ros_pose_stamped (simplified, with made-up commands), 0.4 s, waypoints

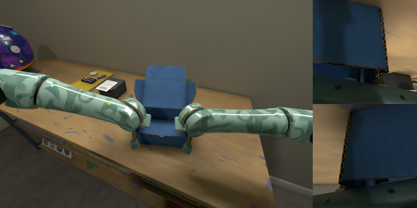R 561 -135 31, 57 -14 -81, 9 99 -10, 28. L 578 79 39, 59 2 -81, 10 99 10, 14. Base. Head 0 40. Camera 207 0 454, 77 0 -64, 0 -100 0
right_pose: {position: {x: 0.5613, y: -0.1345, z: 0.0311}, orientation: {x: 0.030, y: 0.950, z: -0.063, w: 0.303}}
right_gripper: {position: 0.0284}
left_pose: {position: {x: 0.5782, y: 0.0788, z: 0.0388}, orientation: {x: 0.063, y: 0.948, z: 0.033, w: 0.309}}
left_gripper: {position: 0.0138}
base: {forward: 0.0000, left: 0.0000, turn_left: 0.000}
head: {pan: 0.001, tilt: 0.700}

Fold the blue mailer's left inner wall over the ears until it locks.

right_pose: {position: {x: 0.5500, y: -0.1329, z: 0.0828}, orientation: {x: 0.046, y: 0.961, z: -0.021, w: 0.271}}
right_gripper: {position: 0.0316}
left_pose: {position: {x: 0.5812, y: 0.0812, z: 0.0294}, orientation: {x: 0.047, y: 0.950, z: -0.011, w: 0.310}}
left_gripper: {position: 0.0075}
base: {forward: -0.0001, left: 0.0001, turn_left: 0.000}
head: {pan: -0.002, tilt: 0.700}
